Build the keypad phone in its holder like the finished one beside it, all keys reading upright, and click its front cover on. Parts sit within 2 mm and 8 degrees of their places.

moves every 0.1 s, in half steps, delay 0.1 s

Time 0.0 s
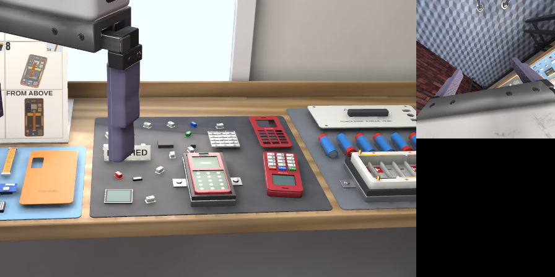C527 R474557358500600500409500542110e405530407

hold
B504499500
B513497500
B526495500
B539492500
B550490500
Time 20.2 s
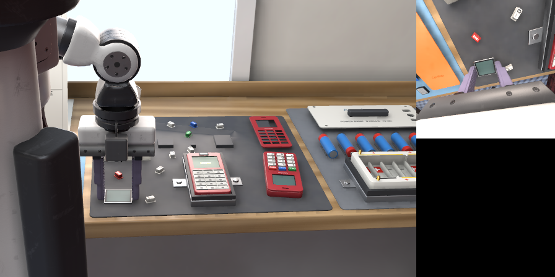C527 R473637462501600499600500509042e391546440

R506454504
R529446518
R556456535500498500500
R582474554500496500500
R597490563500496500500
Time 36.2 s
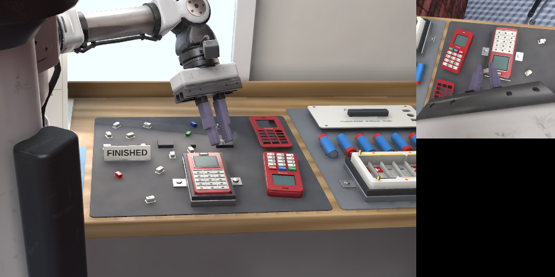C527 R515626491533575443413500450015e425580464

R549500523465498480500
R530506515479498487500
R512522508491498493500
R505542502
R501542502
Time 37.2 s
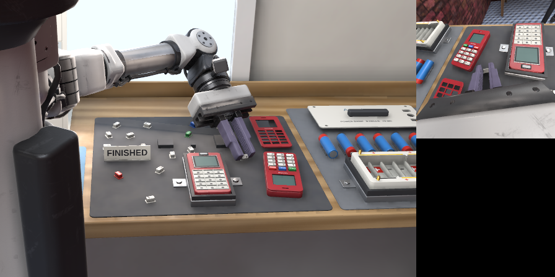C527 R524635495542555428413501450015e446592466

R500500500
hold
R500500500500500500510
hold
hold
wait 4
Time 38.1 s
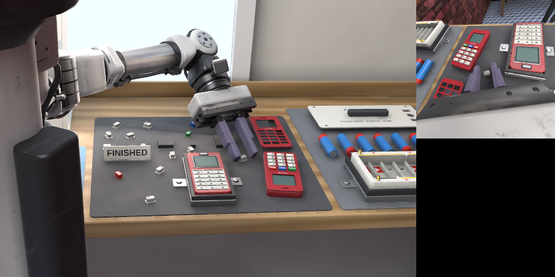C527 R524635495542555428413501450025e446592466

hold
R500488500
R500474500
R500466500
R500468500
R501478502506500504500
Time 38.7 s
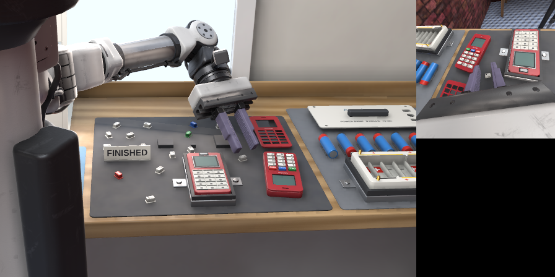C527 R524629495542555428413501450025e445590466

R501488502515500509500
R499496503529500518500
R497498503543500523500
R497498503549500527500
R495498504552500530500
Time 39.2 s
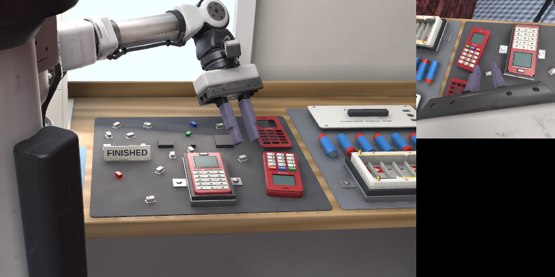C527 R524627496533576444413501450025e440583467

R496498506552500530500
R496498506552500530500
R497500503549498529500
R499498503547498528500
R499498503535500522500
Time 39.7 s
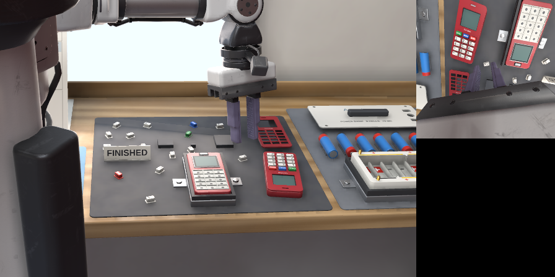C527 R523627497510598485414501449025e436566467

R501498502523500514500
R499506503
R500510500
R500516500
R500518500
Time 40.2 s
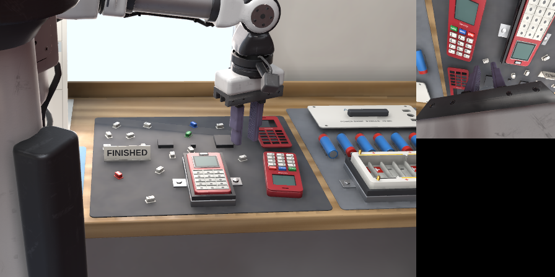C527 R523628497501600500414501449025e438559467

R500516500
R500512500
hold
hold
hold
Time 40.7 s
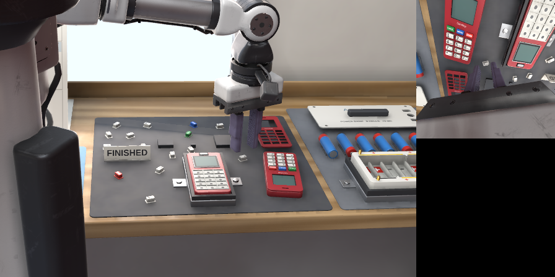C527 R523632497501600499414501449025e438561467

R500490500500500500496
R500486500
R500506500
R500532500500502500500
R500538500
R500526500
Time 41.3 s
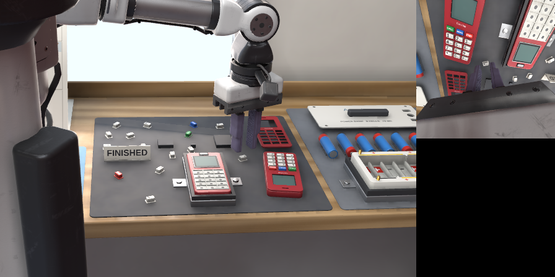C527 R523633497501600499414501449021e438562467

R499514498
hold
hold
hold
R500500500500500500489
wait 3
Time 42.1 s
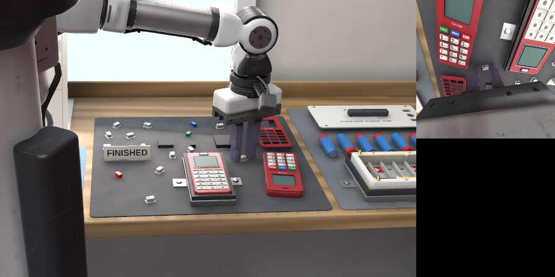C527 R523637497501600499414501450021e439564467

hold
hold
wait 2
R500478500
R499458498500496500500
R498450494500486500500
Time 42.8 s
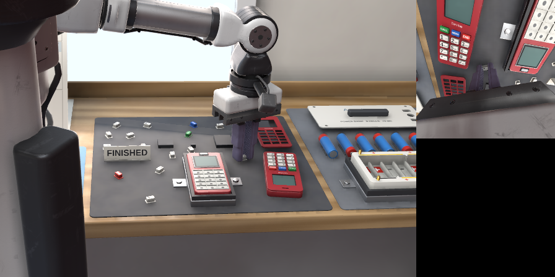C527 R523635497501600499414500450012e439563467

R493460488500470500500
R489474479500448500500
R483488470500428500500
R479496461500408500500e474470489
R477500456500396500500
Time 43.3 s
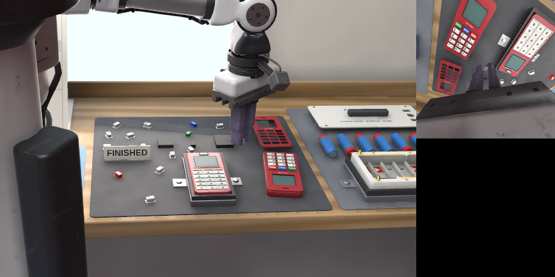C527 R521626493501600500436501423012e435557466

R476500454500390500500
R476500454500388500500
R474500455499388498500
R474500455499388498500
R475500452499388498500
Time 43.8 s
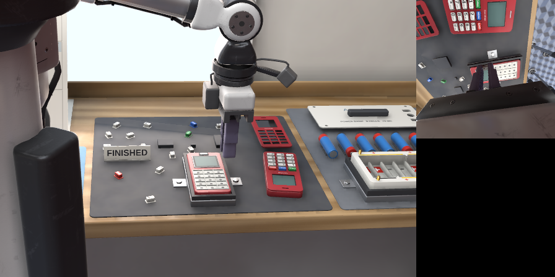C527 R515627481501600501527501404012e428549463

R475500452500388500500
R476500454498388501500e477486488
R477500456498392501500e473504492
R479504461498404501500
R482508468500420500500
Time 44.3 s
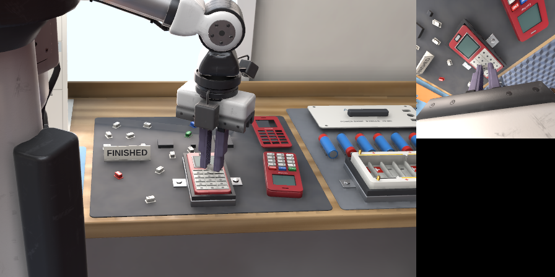C527 R508627469500600501595500470012e421544459

R488512477500444500500
R492512486500466500500
R497514493
R499514498500494500500
R500512500
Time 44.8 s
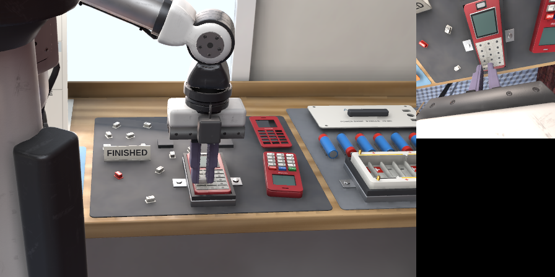C527 R505630463500600500599500514012e420542458

hold
R500502500
hold
hold
R500502500
hold
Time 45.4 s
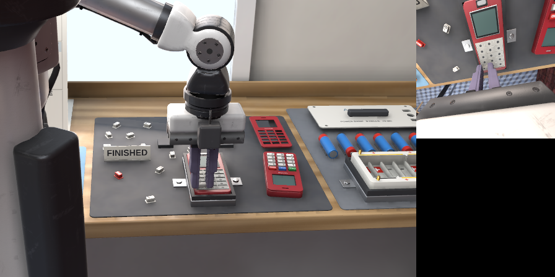C527 R505631463500600500599500515012e420543458

hold
hold
hold
hold
hold
R500500500500500500508
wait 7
R500490500
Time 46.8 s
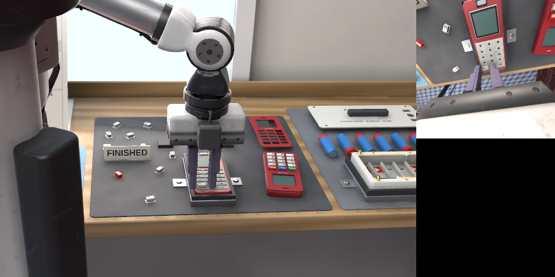C527 R505631463500600500599500515020e420543458

R501480506
R503476527
R507482551500496500500
R513490586500494500500
R516496613500492500500
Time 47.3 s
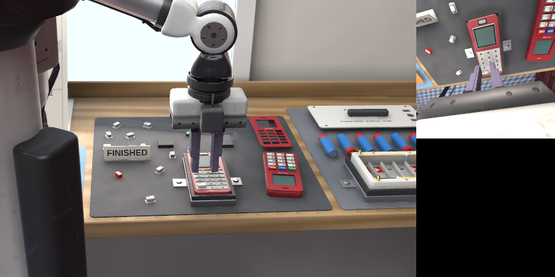C527 R506627471500600500599500517020e420542458

R516500628500492500500
R515500633500490500500
R516500634500490500500
R516502634502490499500
R517510630502490499500
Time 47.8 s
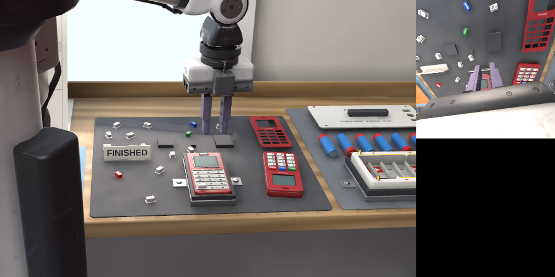C527 R511627508500600499597500526020e434551465

R516520619502492499500
R513536590502494499500
R508546560
R504540529
R502528510
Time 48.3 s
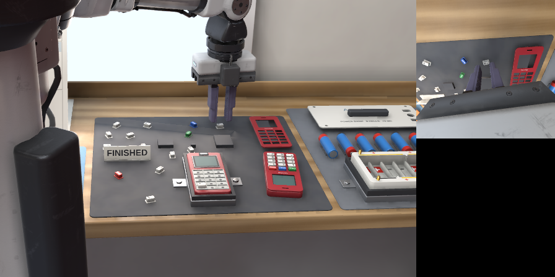C527 R514635528501600499595499530020e448561468

hold
R500504500
hold
hold
R500500500500500500490
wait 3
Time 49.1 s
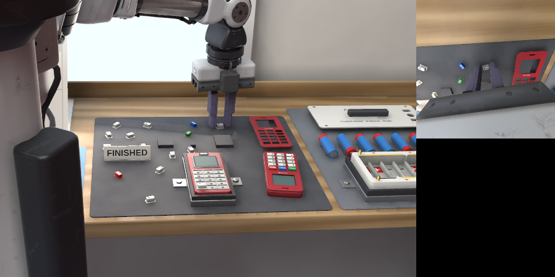C527 R514637528501600500595499530020e448562468

hold
hold
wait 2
R502472499
R500446496
R501436476
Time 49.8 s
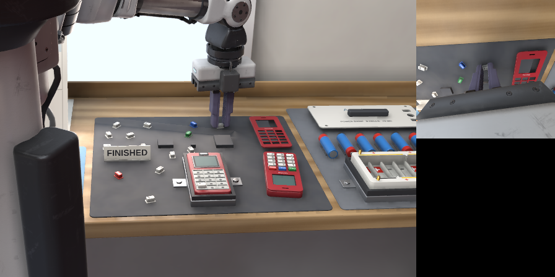C527 R514633528501600500595499530012e447559468

R499448448500504500500
R501468415500508500500
R500486389498510501500
R500496374498510501500
R501498369500510500500
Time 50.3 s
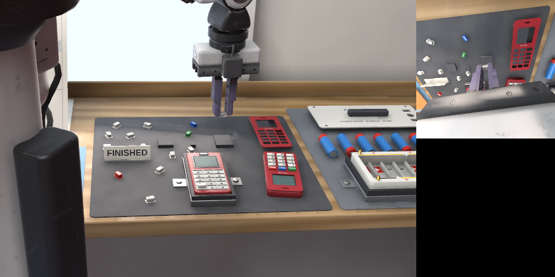C527 R514624512501600500597499526012e437550465

R500500367500510500500e455474482
R502502367497510499500
R501508371497510499500
R502516382498510501500
R501522410498508501500
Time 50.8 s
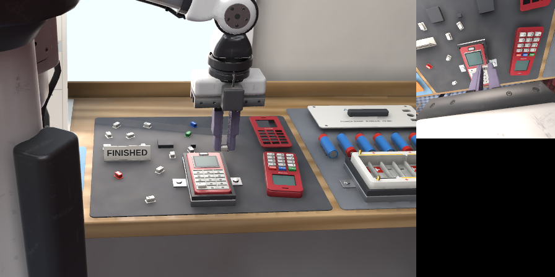C527 R513625475501600501599499516012e427542460

R501526441
R499526472
R501520491
R502512499500502500500
R501508502
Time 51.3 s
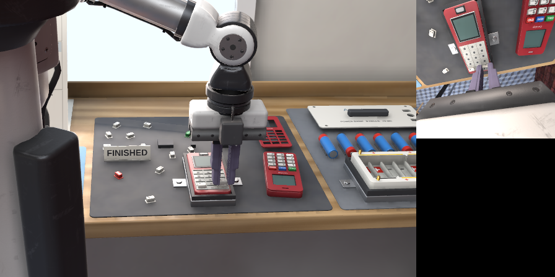C527 R513630464500600500599500513012e428544461

hold
hold
hold
R500500500500500500508
hold
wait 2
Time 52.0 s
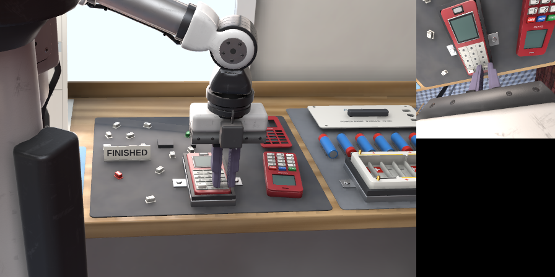C527 R514631464500600500599500512018e428544461

hold
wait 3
R500490500
R498482501500504500500
R492478506500518500500
R485482511500538500500
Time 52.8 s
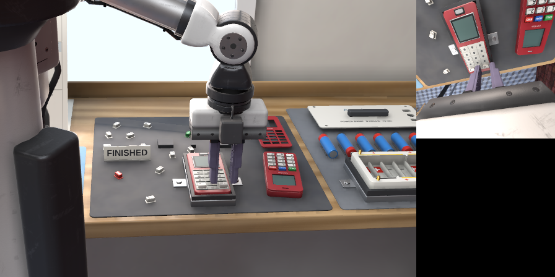C527 R513628465500600500600500507020e426543460

R474488520500568500500
R463496527500594500500
R457498532500608500500
R455500532498616501500
R453500533500618500500
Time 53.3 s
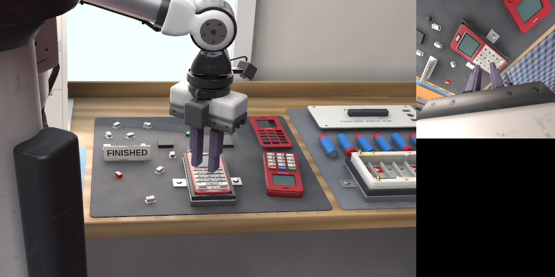C527 R504626472501600500574499433020e417547458

R453502533500618500500e458530488
R453500533500618500500e460530487
R455502532500618500500
R457510532500612500500
R462522527501600502500
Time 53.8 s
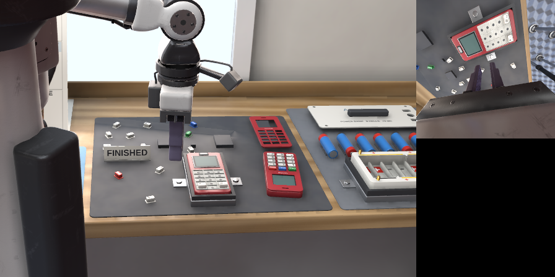C527 R493627479501600499489500401020e408552455

R472536521501572502500
R483542512500546500500
R491538504500522500500
R496526502
R500514500
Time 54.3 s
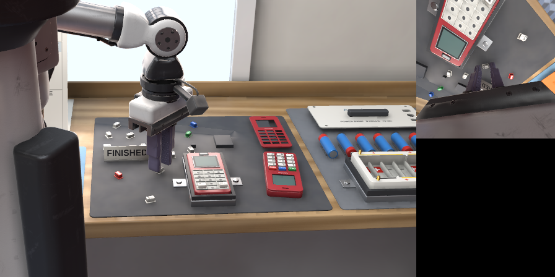C527 R488636483500600499444500417020e404559454

hold
hold
hold
R500500500500500500490
hold
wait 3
